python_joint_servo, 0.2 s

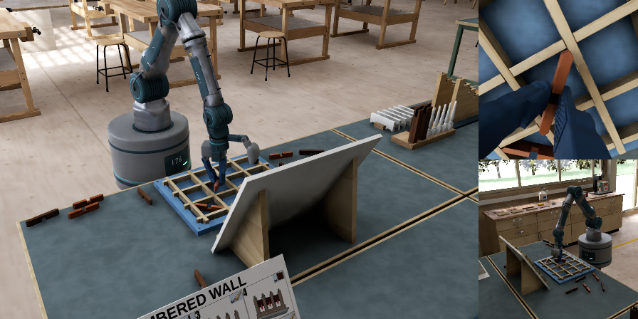R joints 15 31 121 0 26 53, 474 -119 45, 2 0 -100, 93 38 1, 11. Torso joints 170. Base. Camera 1267 -1145 825, -50 72 -47, 82 57 0
arm.servo_j([0.263, 0.550, 2.115, 0.003, 0.457, 0.917])
arm.gripper.move(0.011)
torso.move(0.170)
base.move(0.000, 0.000, 0.000)

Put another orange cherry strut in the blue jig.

arm.servo_j([0.267, 0.554, 2.127, 0.016, 0.425, 0.909])
arm.gripper.move(0.000)
